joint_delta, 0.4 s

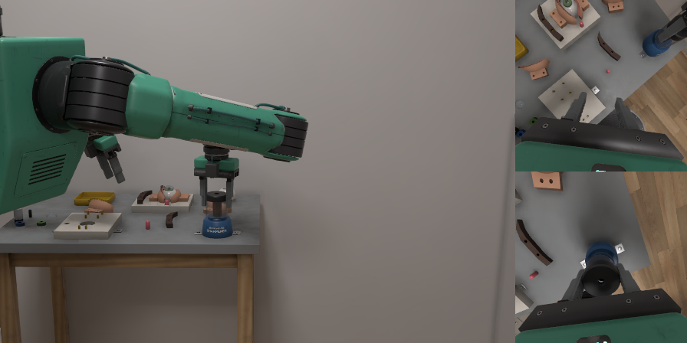R joints 73 31 -84 86 76 -86 -136, 642 -154 888, -1 1 -100, 18 -98 -1, 58. L joints 48 30 -53 121 -133 103 43, 524 90 960, 31 -14 -94, -42 -91 0, 55. Torso joints 670. Base. Camera -809 -978 1355, 88 43 -22, 44 -90 0

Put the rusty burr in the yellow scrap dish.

R505501503503503494501490 B500500500
